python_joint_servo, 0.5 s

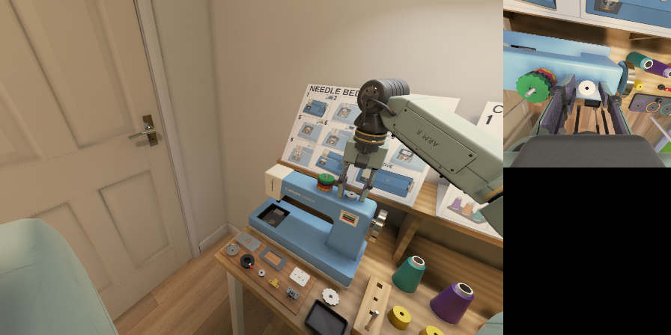R joints 29 109 -72 85 -72 109 -128, 728 144 264, 0 0 -100, 16 -99 0, 40. Torso joints 576. Base. Camera 224 60 590, 65 57 -50, 66 -75 0
arm.servo_j([0.515, 1.910, -1.259, 1.475, -1.248, 1.894, -2.232])
arm.gripper.move(0.040)
torso.move(0.576)
base.move(0.000, 0.000, 0.000)

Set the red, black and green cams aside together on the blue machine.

arm.servo_j([0.473, 1.971, -1.235, 1.377, -1.216, 1.951, -2.232])
arm.gripper.move(0.056)
